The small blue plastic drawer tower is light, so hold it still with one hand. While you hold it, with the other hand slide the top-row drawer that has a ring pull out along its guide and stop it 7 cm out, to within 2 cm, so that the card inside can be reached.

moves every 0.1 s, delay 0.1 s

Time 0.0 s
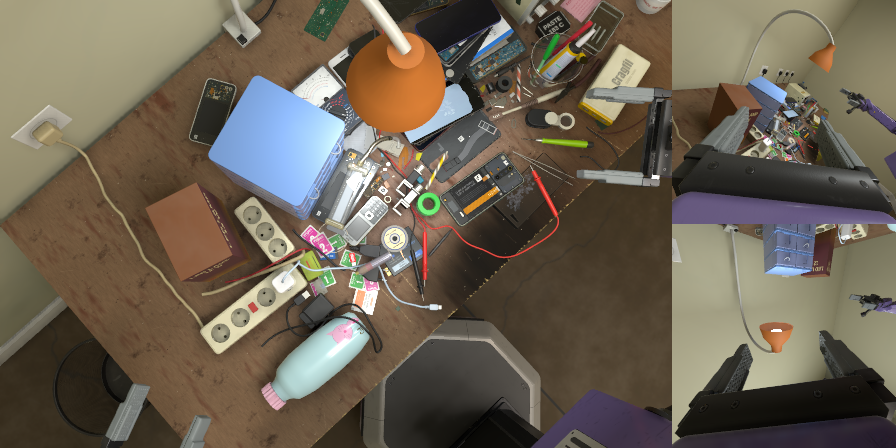C584 R581680300401507510492520402094e685678227 L445689214538511592588465468094e464666091

hold
Re501492501
Re503479502
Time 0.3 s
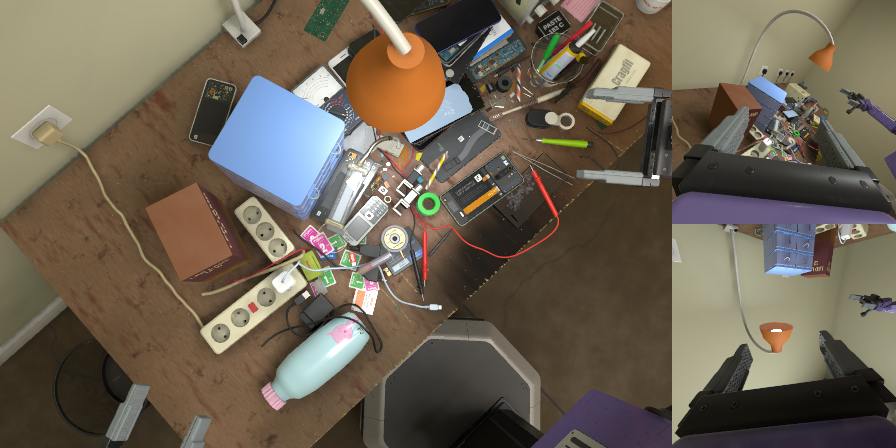C584 R580680300401507510492520402094e685678227 L445689214538511592588465468094e464666091

Re503467505
Re504461504
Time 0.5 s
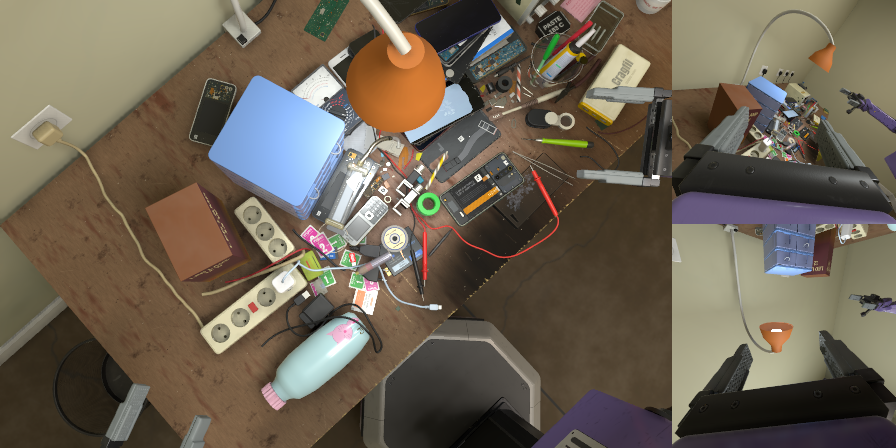C584 R581680300401507510492520402094e686676227 L445689214538511592588465468094e464666091

Re501459506 Le500500500
Re498459508
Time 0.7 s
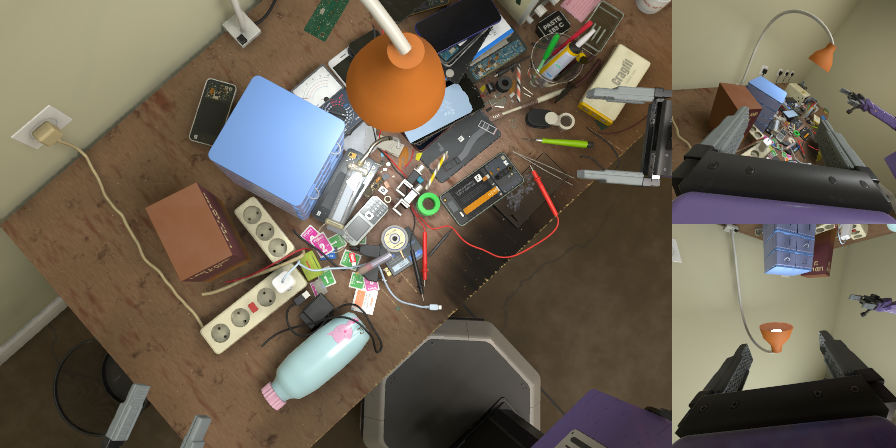C584 R581680300401507510492520402094e686670228 L445689214538511592588465468094e464666091

Re498459506
Re495460508
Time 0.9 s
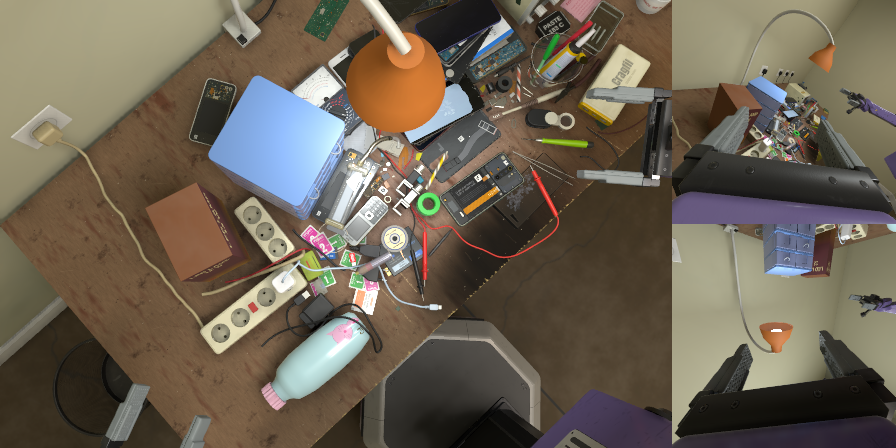C584 R581680300401507510492520402094e686664229 L445689214538511592588465468094e464666091

Re493461509
Re491460509
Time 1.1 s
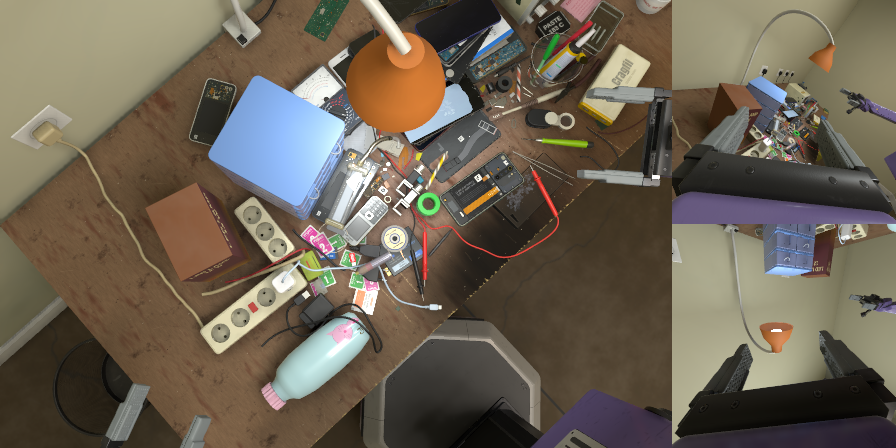C584 R581680300401507510492520402094e686658230 L445689214538511592588465468094e464666091

Re489461510
Re487460510
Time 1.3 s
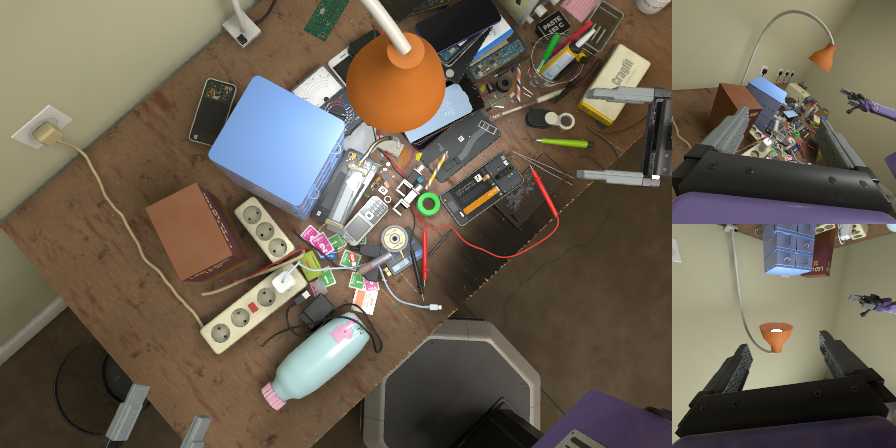C584 R581680300401507510492520402094e685651231 L445689214538511592588465468094e464666091

Re485460510
Re482460511
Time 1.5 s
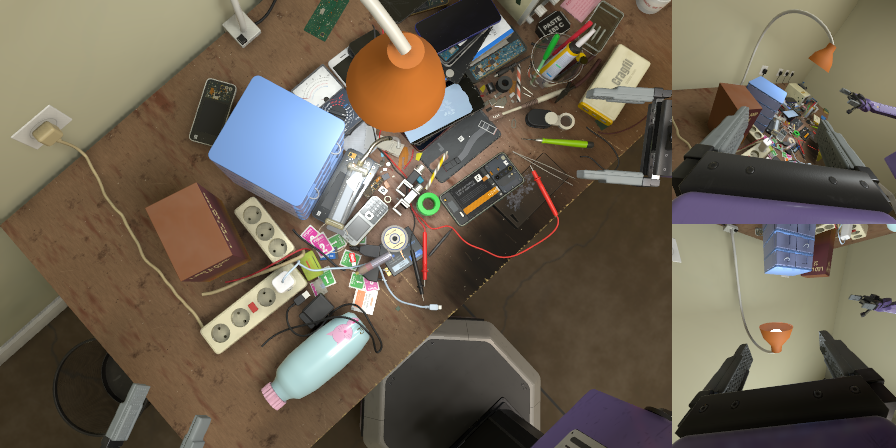C584 R581680300401507510492520402094e683645233 L445689214538511592588465468094e464666091

R496502500502500500460e484468512 L502500505499500501460
R490507499506501500460e491486512 L505501513497499502460
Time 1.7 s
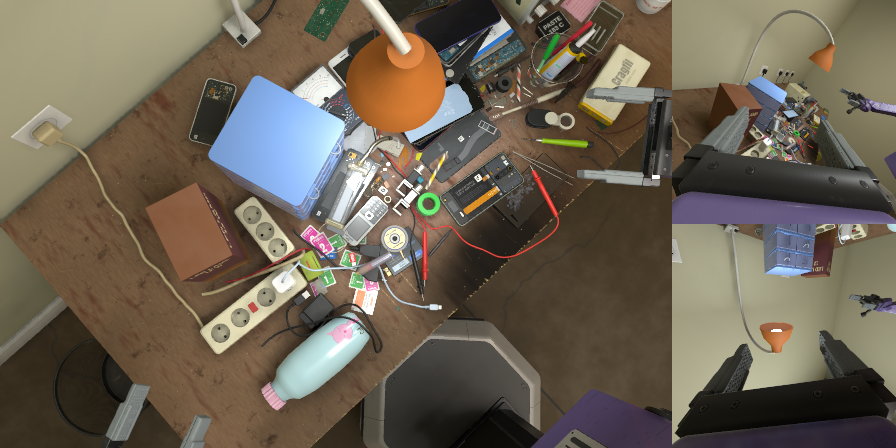C584 R581681300401507510492520402094e680639234 L445689214538511592588465468094e464666091

R480514497511502499460e497503514 L510502527495497504460
R471521496517504499465e503520518 L516505541492496506460
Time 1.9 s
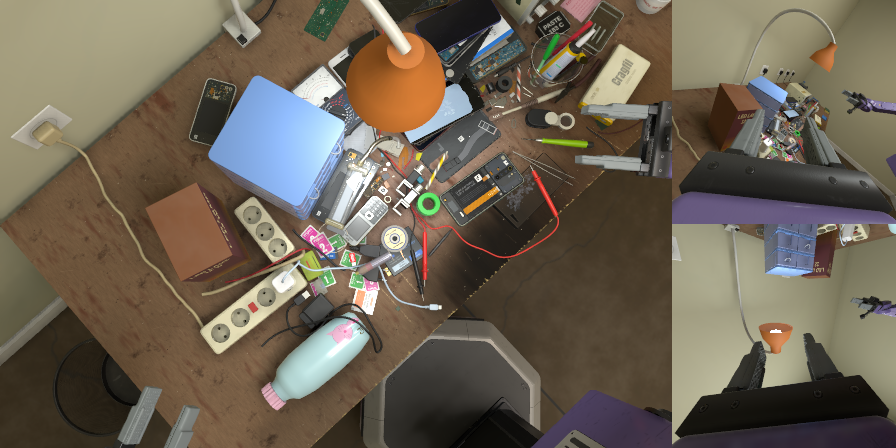C584 R579681300401507511491523403053e678635236 L445689216537513592588465469043e464665092

R462528496523506498500e505533523 L521506555489495508460
R455533495527507497500 L525507565486494510486
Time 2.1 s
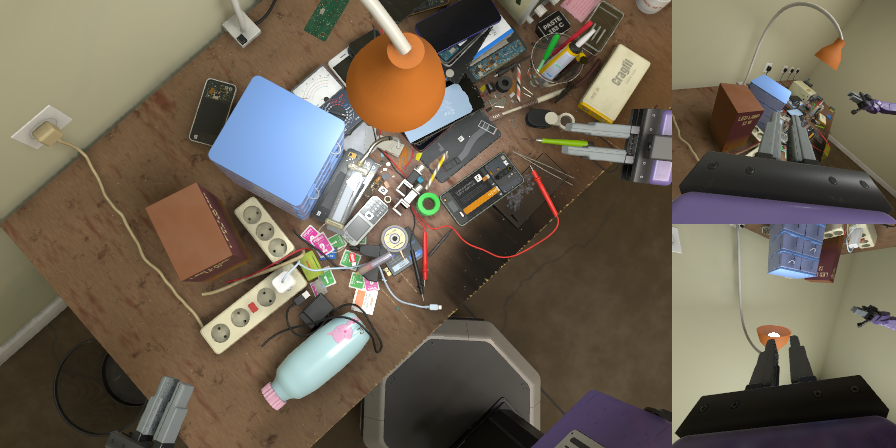C584 R574685299401506513489532406019e678637239 L448690222535517592590467472000e462659096

R450536494530507495500 L528508571485494511500
R448537493530507494500 L529508573485494511500
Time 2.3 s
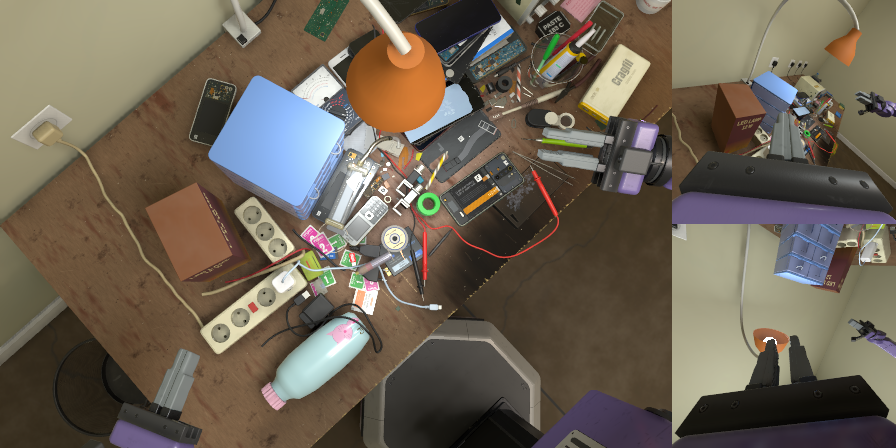C584 R568690298402505518486545412019e679643243 L451691232531526591593470477000e459651103

R448537492530507493500 L529508572485494511500
R449536491529507493500 L528507570485494511500
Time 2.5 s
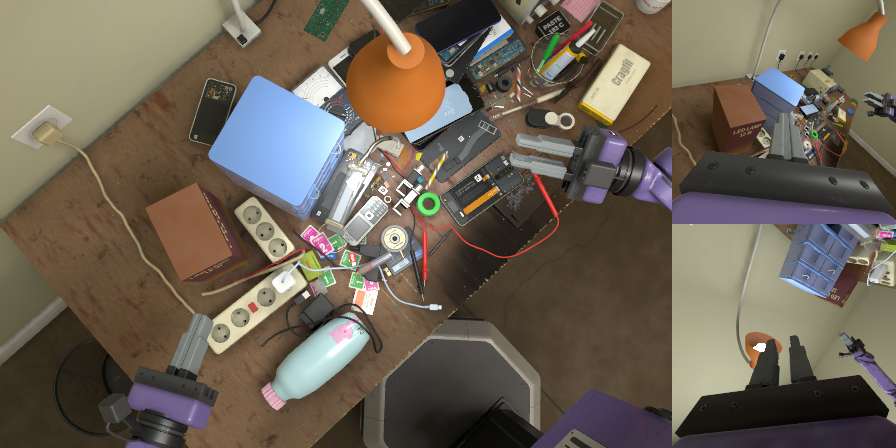C584 R560695298403504523484559421019e679652248 L455692243527535590595473482000e457643114

R450536491528507492500 L528507568485494510500
R449537492529507491500 L527506569485494511500
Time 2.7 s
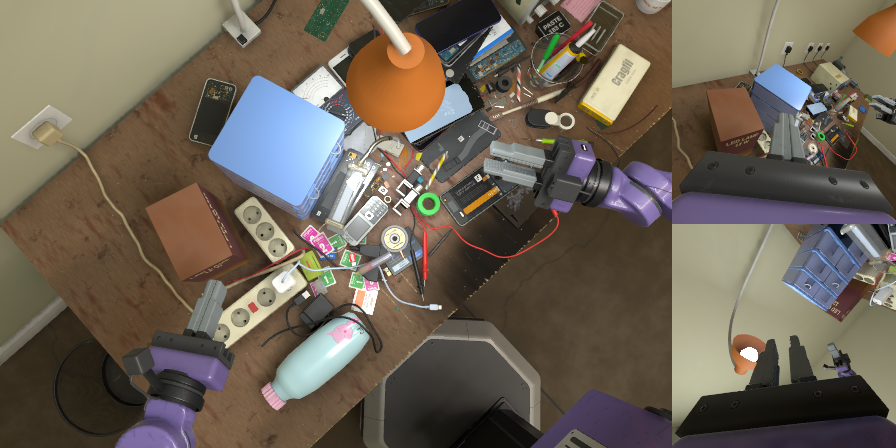C584 R552701296404503527483571432019e677661254 L459693254522544587597478487000e457636127

R448539493529508490500 L528507571485494511500
R447540496530509489500 L528508573485494511500
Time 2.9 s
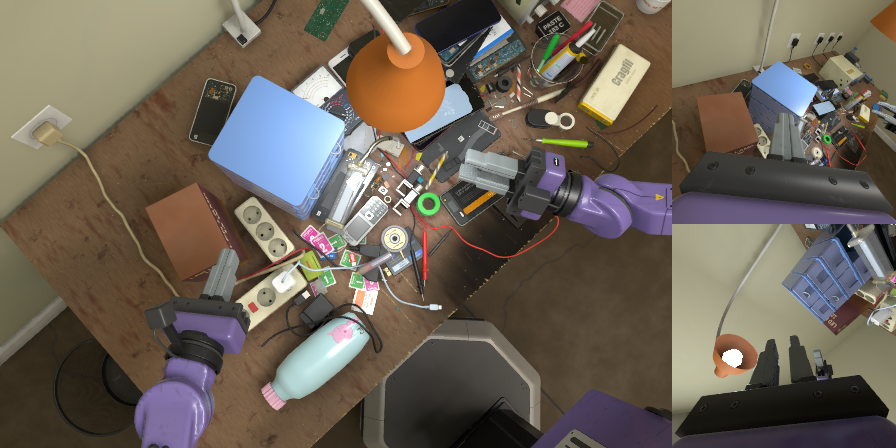C584 R544706295405502530484581444019e671666262 L463695264517552584598482491000e460629140

R446539498530510488500 L527511574484494511500
R444536502531510487500 L525514574484494511500
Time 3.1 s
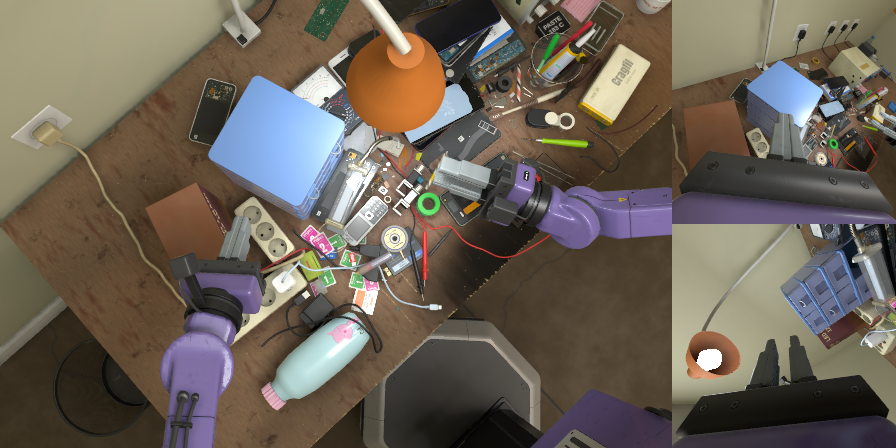C584 R535712294406501535486590458019e663670271 L467696275512560579599487496000e468622156

R444532506530510487500 L522518573485494511500
R446525512528509488500 L518524567488495510500
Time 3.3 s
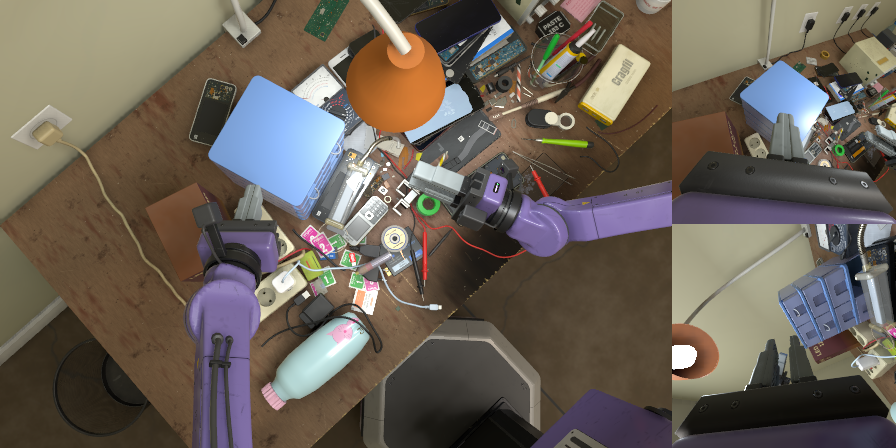C584 R527717294408501540490596474019e653674278 L471699287506567574600492500000e481619172

R450518517524508489500e441521518 L513530558491497507500
R458511519516506492500 L509530545
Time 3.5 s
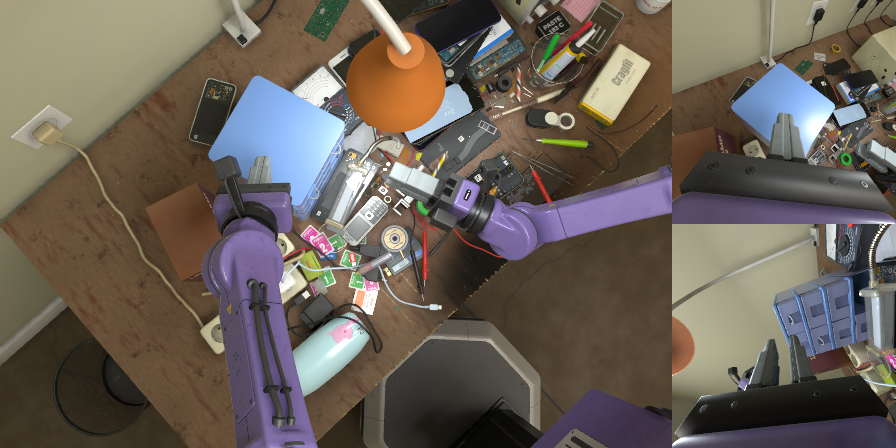C584 R518722296410500544495599489019e642678283 L473703297500572569600497503000e494622186

R468506516 L505526532
R481503511 L502517519
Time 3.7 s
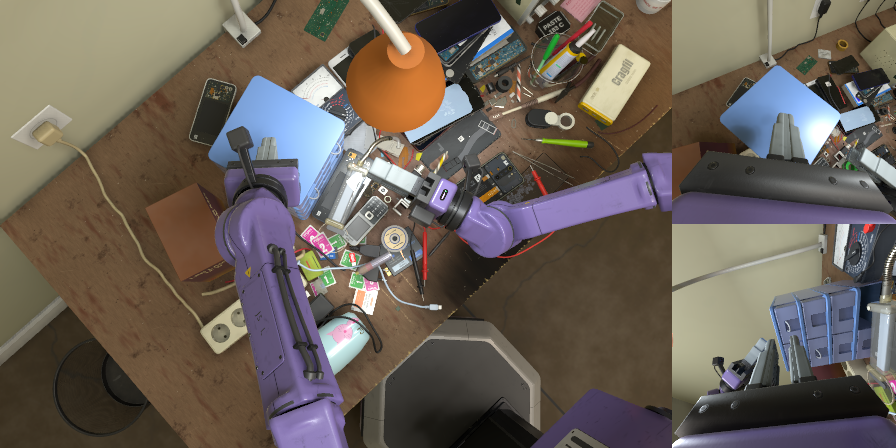C584 R512723299412500547499600498019e633681285 L474708304499575567600499503000e500630194

hold
hold
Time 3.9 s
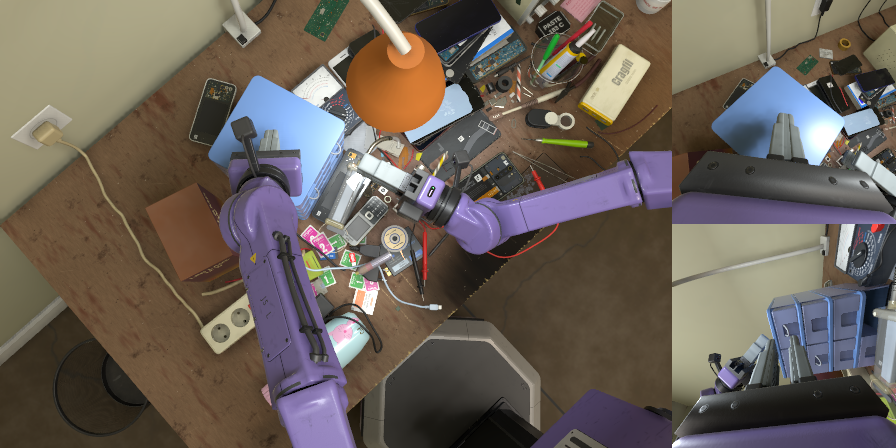C584 R508724300412500548500600500019e629682286 L475711307498575567600499503000e501636198

hold
L500500500500500501500
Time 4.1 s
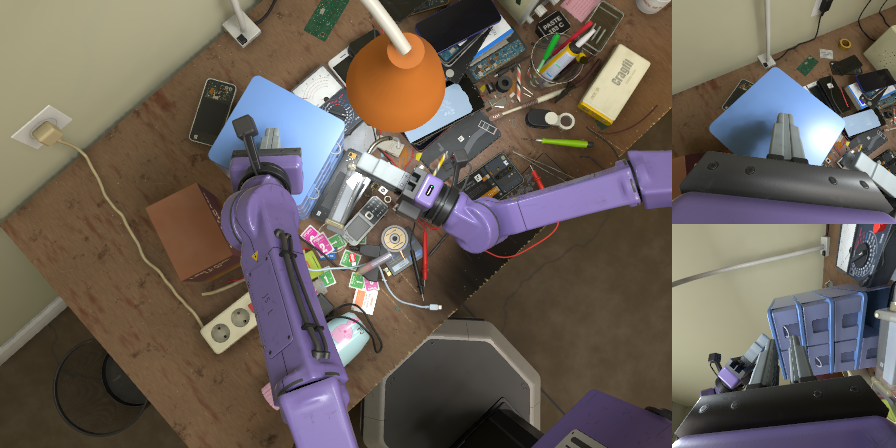C584 R508724301412500548500600500019e629682286 L475711308498574567600499503000e502637198

hold
hold
R500500500 L500500500
